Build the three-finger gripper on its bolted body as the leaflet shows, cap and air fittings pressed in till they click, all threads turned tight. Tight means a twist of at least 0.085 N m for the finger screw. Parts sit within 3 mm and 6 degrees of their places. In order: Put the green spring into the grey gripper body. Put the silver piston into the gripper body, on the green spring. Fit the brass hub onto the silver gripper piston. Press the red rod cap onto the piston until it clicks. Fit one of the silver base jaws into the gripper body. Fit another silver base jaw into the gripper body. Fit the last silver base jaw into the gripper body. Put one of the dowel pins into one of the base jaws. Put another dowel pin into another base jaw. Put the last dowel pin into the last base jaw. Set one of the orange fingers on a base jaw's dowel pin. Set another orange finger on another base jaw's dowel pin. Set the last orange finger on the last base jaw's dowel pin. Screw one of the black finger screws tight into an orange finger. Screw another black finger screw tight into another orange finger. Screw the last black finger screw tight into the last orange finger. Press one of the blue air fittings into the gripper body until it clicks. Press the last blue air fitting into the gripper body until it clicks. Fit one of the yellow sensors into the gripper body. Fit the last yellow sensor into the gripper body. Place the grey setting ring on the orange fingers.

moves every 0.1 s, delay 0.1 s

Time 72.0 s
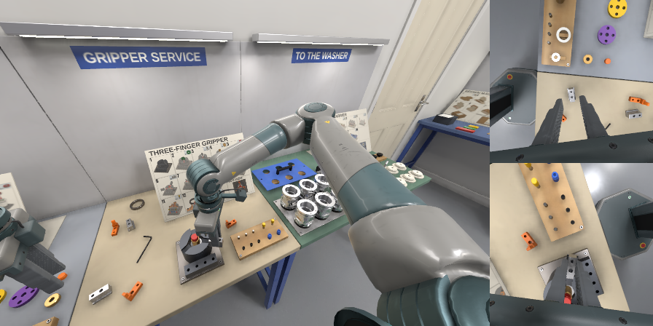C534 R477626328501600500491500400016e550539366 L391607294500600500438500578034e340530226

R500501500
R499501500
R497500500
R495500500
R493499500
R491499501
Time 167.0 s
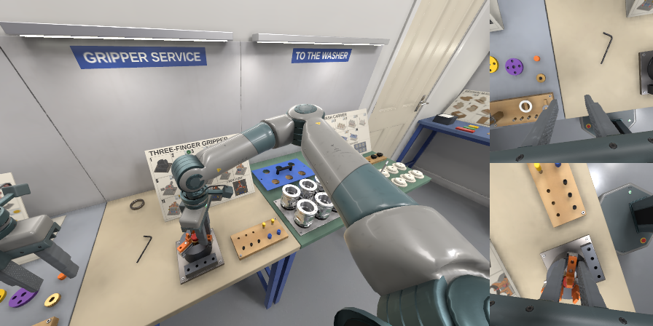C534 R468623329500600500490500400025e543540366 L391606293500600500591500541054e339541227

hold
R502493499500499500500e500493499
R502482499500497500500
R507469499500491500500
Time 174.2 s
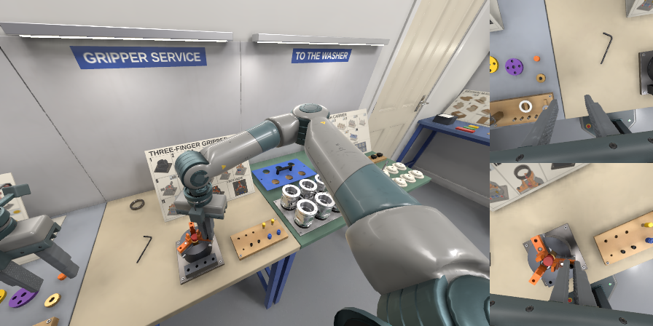C534 R471620328500600500597500476008e546540366 L391606293500600500591500541054e339541227

R501500499500571501500
R501500499500571501500e499497499
R501500499500571501500
R501500499499571501500
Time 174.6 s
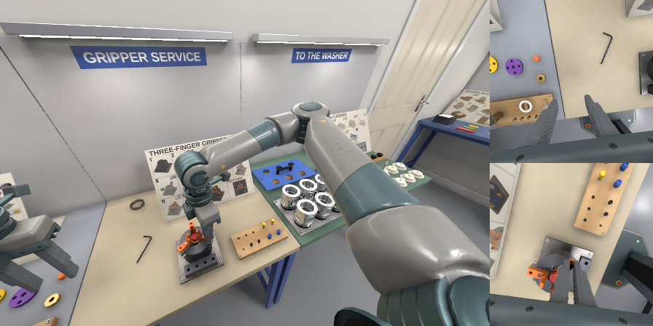C534 R471620328500600501548501412008e546538365 L391606293500600500591500541054e339541227

R501500499499571500500e501497500
R501500499499570500500
R501500499500570500500
R501500499500570501500
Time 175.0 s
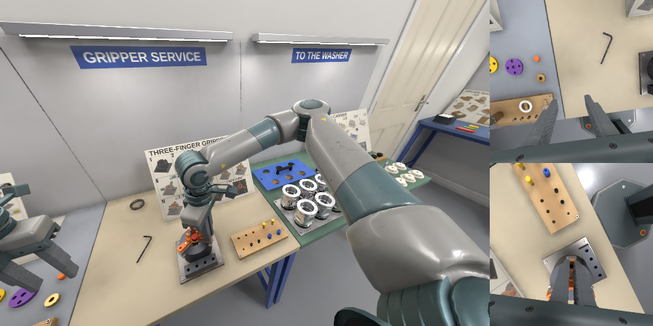C534 R471620328500600500468500405008e545537365 L391606293500600500591500541054e339540227

R501500499500571501500e500495499
R501500499500571501500
R501500499500571500500
R501500499500570500500
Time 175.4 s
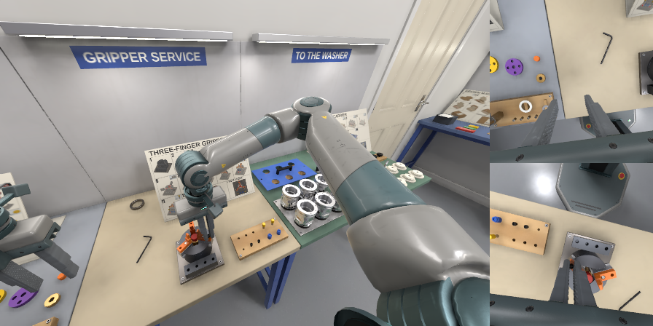C534 R471620328500600500409500459008e545535365 L391606293500600500591500541054e339540227

R501500499500570500500e498496499
R501500499500565501500
R501500499500546501500
hold
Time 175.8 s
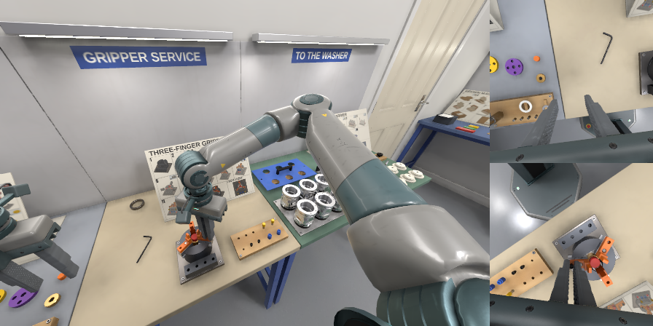C534 R471620328500600500408500538008e545533365 L391606293500600500591500541054e339541227

hold
hold
R500500499500500500500
hold
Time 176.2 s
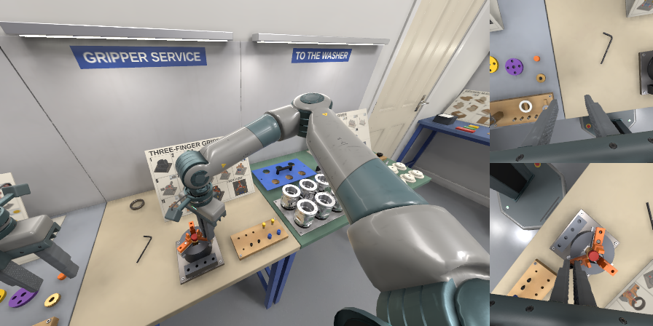C534 R471620328500600500418500557008e545533365 L391606293500600500591500541054e339540227

R500500499500500500510
R501500499500485500508
R501500499500462500500
R501499500500441500500e501505501
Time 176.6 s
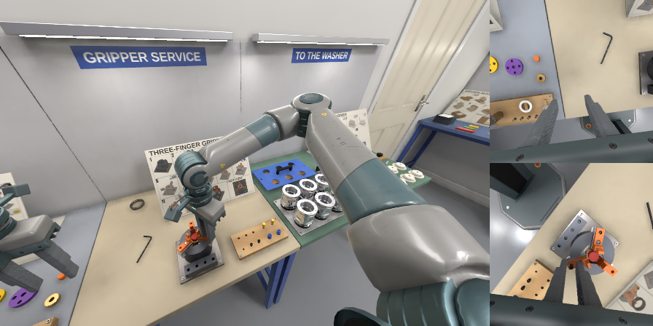C534 R471620328500600500416500555017e545533365 L391606293500600500591500541054e339540227

R501499500500431500500
R501499500500428500500
R501499500500428500500e501505501
R501499500500428500500
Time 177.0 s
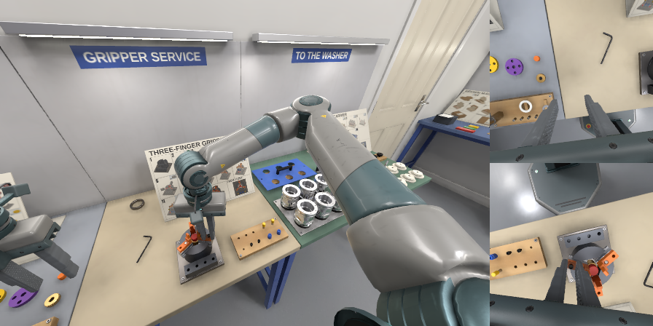C534 R471620328500600500401500485016e545535365 L391606293500600500591500541054e339540227

R501499500500428500500
R502499499500428500500
R502499499500427500500e502505501
R502499499500427500500
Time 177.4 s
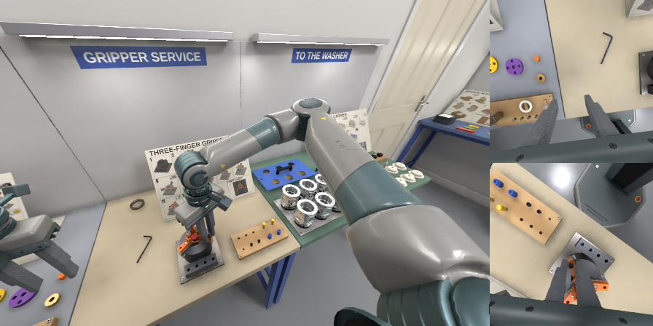C534 R471620328500600500446500416016e545537365 L391606293500600500591500541054e339540227

R501499500500427500500
R501499500500428500500e502504501
R501499500500428500500
R501499500500428500500
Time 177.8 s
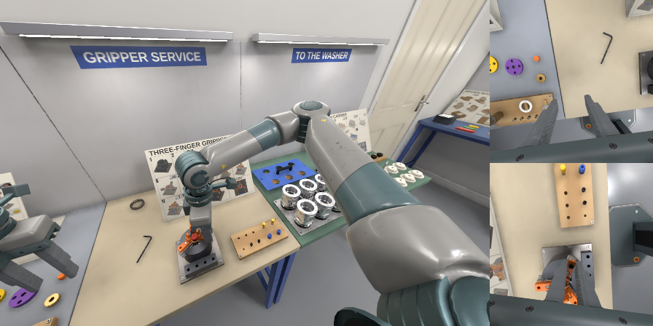C534 R471620328500600500528501404016e546538366 L391606293500600500591500541054e339540227

R501499499500428499500
R501500499500428499500e499505501
R501500499500428499500
R501499500500427500500
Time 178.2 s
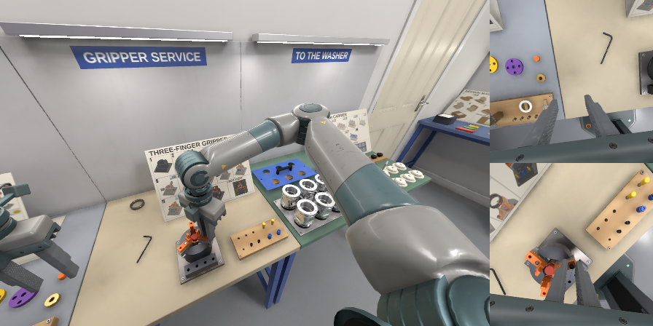C534 R471620328500600500590500457016e546540366 L391606293500600500591500541054e339541227

R501499500500427500500e502505501
R502499500500427500500
R502499500500428500500
R501499499500428500500e499504500
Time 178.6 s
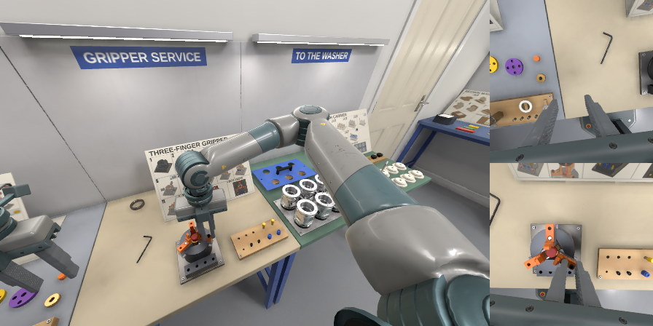C534 R471620329500600500592500539016e546541366 L391606293500600500591500541054e339541227

R501499500500441500500
R501499499500463500500
hold
hold
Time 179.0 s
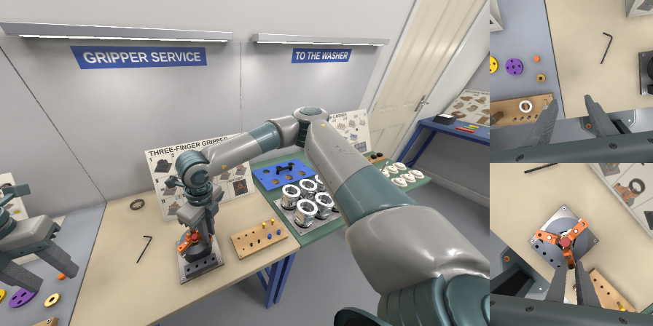C534 R471620329500600500544500590016e546542366 L391606293500600500591500541054e339541227

hold
hold
R501500500501523500484
R501500500500546500500e500499500
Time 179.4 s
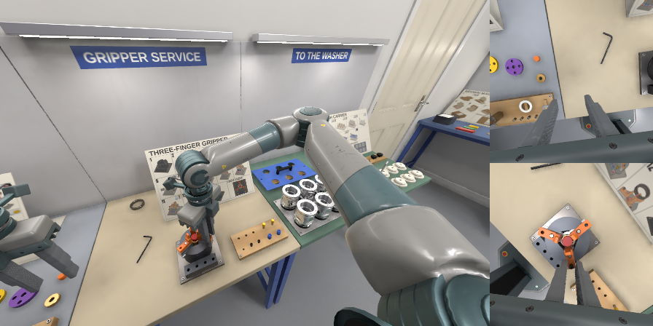C534 R471620328500600500541500591012e546542366 L391606293500600500591500541054e339541227

R501500500500564500500
R501500500500569500500
R501500500500570500500e498496499
R501500500500570500500
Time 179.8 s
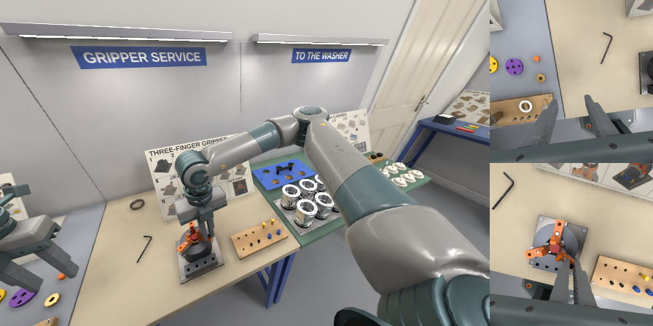C534 R471620329500600500591500543009e546541366 L391606293500600500591500541054e339541227

R501500499500571501500
R501500499500571501500
R501500499500571501500e499496499
R501500500500570500500
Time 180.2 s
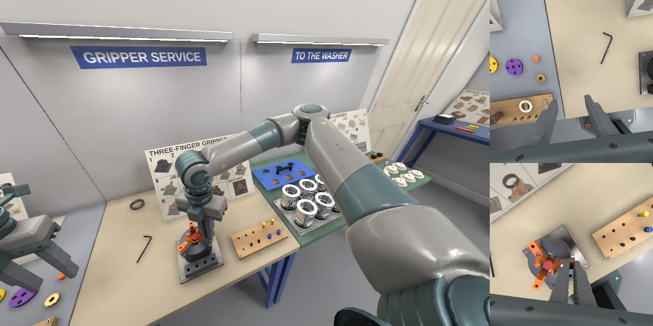C534 R471620329500600500593500462009e546540366 L391606293500600500591500541054e339541227

R501500500500570500500
R501500500500570500500
R501500500501571500500e498495499
R501500500501571501500
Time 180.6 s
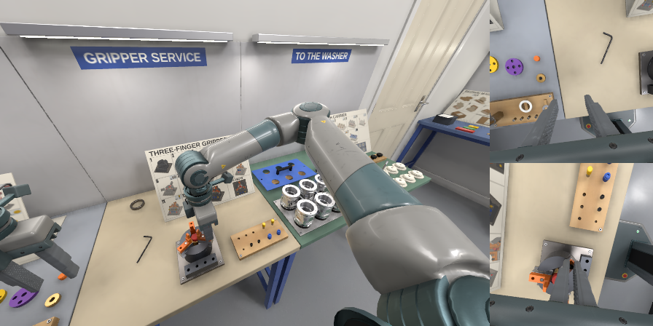C534 R471620329500600500535500406009e546539366 L391607293500600500591500541054e339541227

R501500500501571501500
R501500500500570501500
R501500500500570500500e498495499
R501500500500570500500
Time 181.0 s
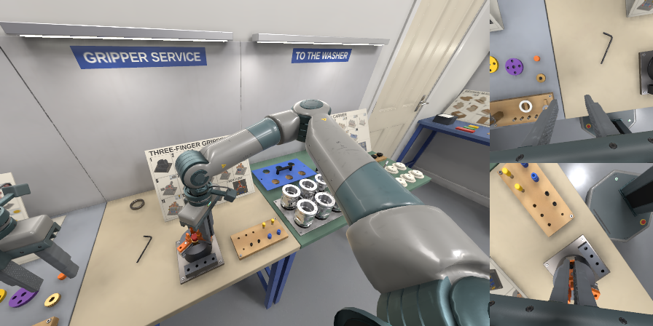C534 R471620329500600500455500411009e546537365 L391606293500600500591500541054e339541227

R501500500501571500500
R501500500501571500500
R501500500501571500500e500495500
R501500500500570500500
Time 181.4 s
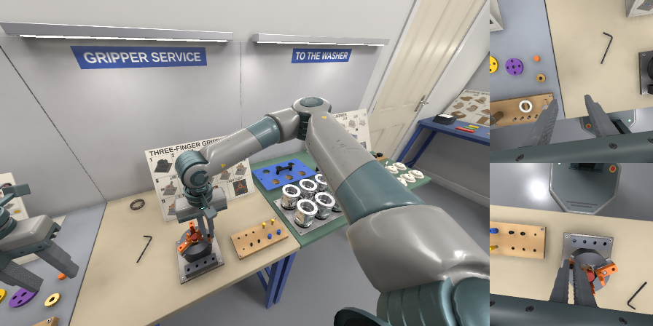C534 R471620329500600500404500473009e545536365 L391606293500600500591500541054e339541227

R501500500500570500500
R501500500501567500500e498494499
R502500500501548500500
hold
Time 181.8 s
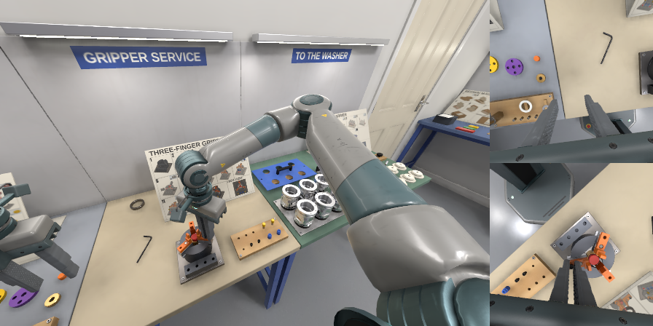C534 R471620328500600500414500550009e545534365 L391606293500600500591500541054e339541227

R502500500500508500500
hold
hold
R502500500500476500510
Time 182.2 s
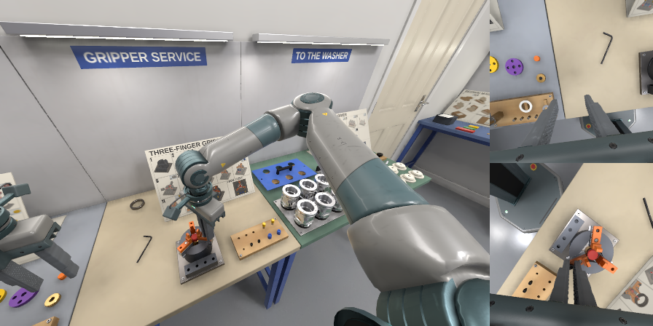C534 R471620329500600500421500562009e545533365 L391606293500600500591500541054e339540227

R502500500501453500507
R501499499500434500500e500504501
R501499499500429500500
R501499499500428500500
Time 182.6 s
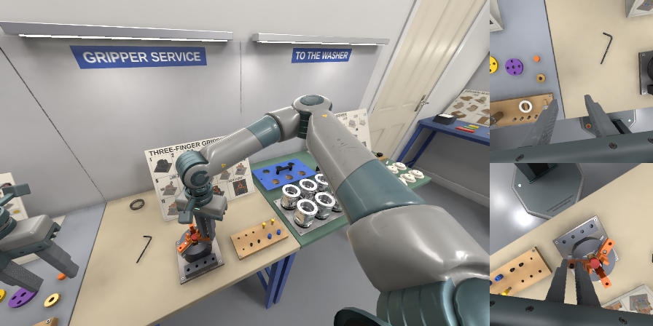C534 R471620328500600500401500514016e545534365 L391606293500600500591500541054e339540227

R501499499500427500500
R501499500500427500500e500506501
R501499500500427500500
R501499500500428500500
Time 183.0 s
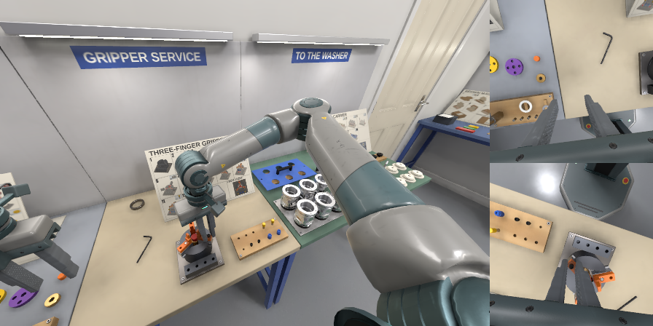C534 R471620329500600500424500435016e545536365 L391606293500600500591500541054e339541227

R501499499500428500500e501504501
R501499499500428500500
R501499499500428500500
R501499499500428500500
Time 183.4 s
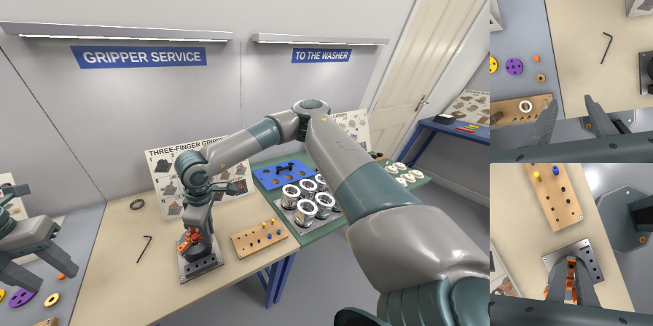C534 R471620329500600500498500400016e545537365 L391606293500600500591500541054e339540227

R502499500500428500500e502505501
R502499500500427500500
R502500500500427500500
R501500499500428500500e501506501
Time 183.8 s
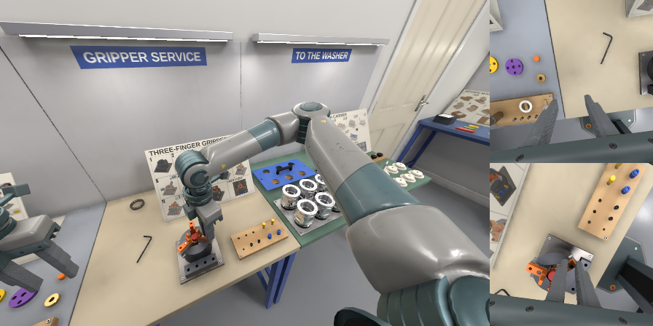C534 R471620329500600500574500433016e546539366 L391606293500600500591500541054e339540227

R501500499500428500500
R501499499500428500500
R501499499500427499500e500503501
R501499500500427499500
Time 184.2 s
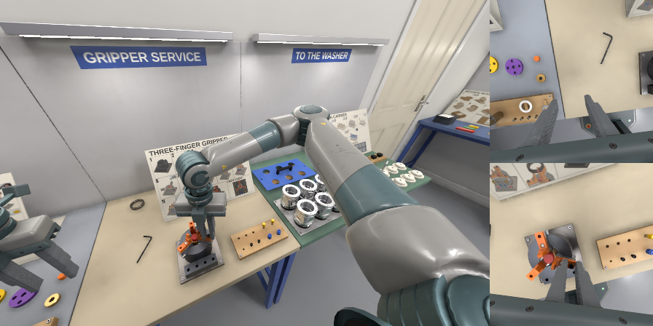C534 R471620328500600500599500511016e546541366 L391606293500600500591500541054e339541227

R501499500500428500500
R501499500500431500500e499505500
R502499500500449500500
hold
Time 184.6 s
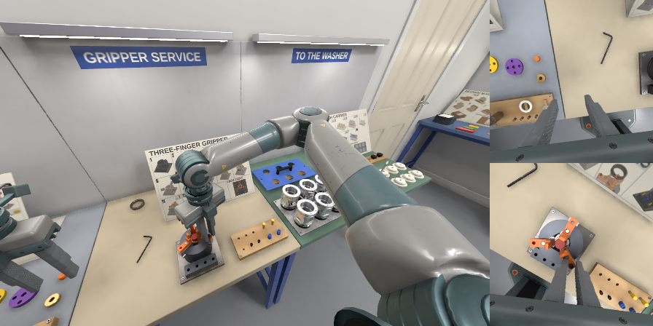C534 R471620329500600500559500580016e546542366 L391606293500600500591500541054e339541227

R501500499500490500500
hold
hold
hold
R501499499500523500484
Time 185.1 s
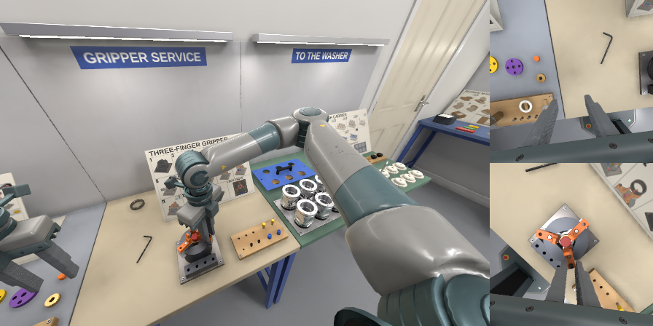C534 R471620329500600500546500589016e546542366 L391607293500600500591500541054e339541227

R501499499500546500500e500498500
R501499500500565500500
R502499500501570501500
R502499500501571501500e500495499
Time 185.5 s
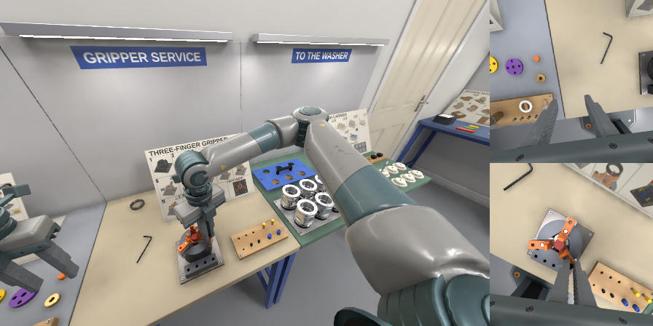C534 R471620328500600500577500563009e546542366 L391606293500600500591500541054e339541227

R502499500500571501500
R501499500500570500500
R501499500500570500500e500496500
R501499499500570500500
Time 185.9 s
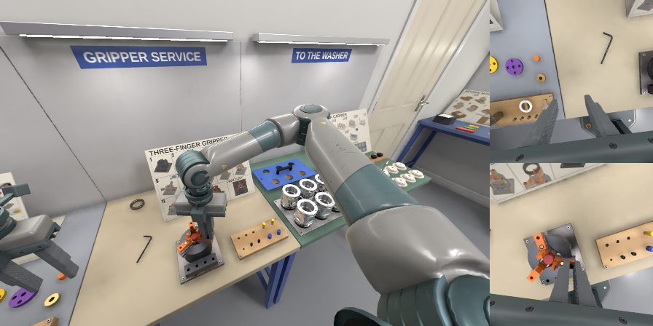C534 R471620329500600500599500486009e546540366 L391606293500600500591500541054e339540227

R501499500500571501500
R501499499500571501500e500495499
R501499500501571501500
R501499500501571500500
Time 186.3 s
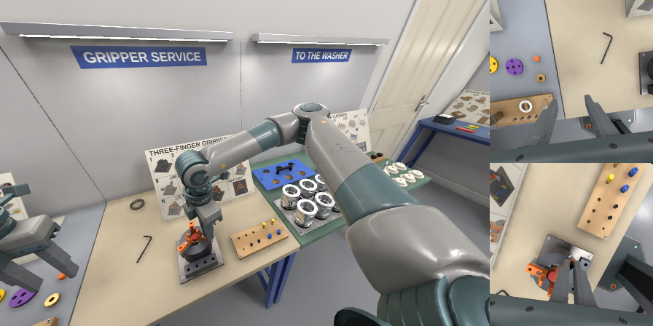C534 R471620329500600500557500418009e546539366 L391606293500600500591500541054e339540227

R501499500500571500500
R501499500500571500500e501495500
R502499500500570501500
R502499500501570500500
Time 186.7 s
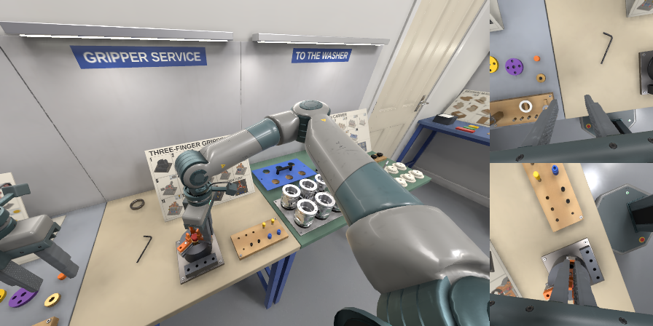C534 R471620329500600500477500403009e546538365 L391606293500600500591500541054e339540227

R502499500501570500500
R501499500501571500500e498494499
R501499500501571500500
R501499500501571500500
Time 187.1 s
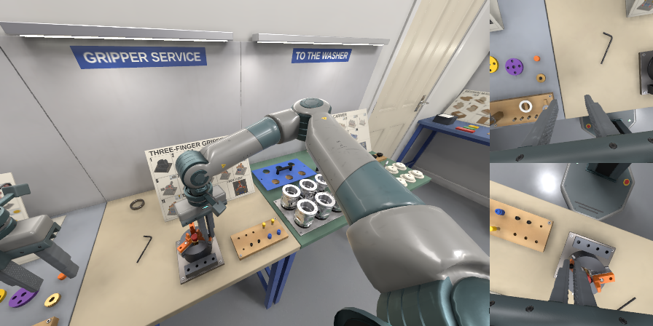C534 R471620329500600500413500450009e546536365 L391606293500600500591500541054e339540227

R501499500500571500500
R501499500500568500500e499495499
R501499500500550500500
R501499500501528500500
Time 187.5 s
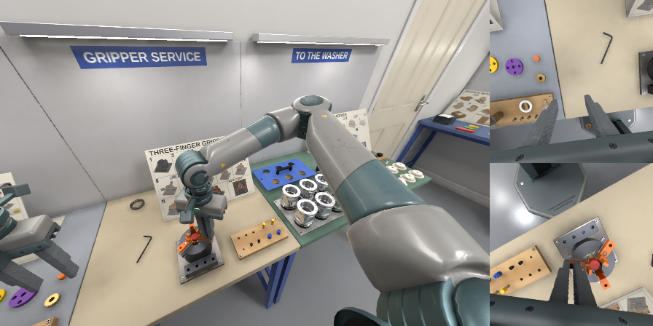C534 R471620329500600500405500530009e545534365 L391606293500600500591500541054e339540227

hold
hold
hold
hold
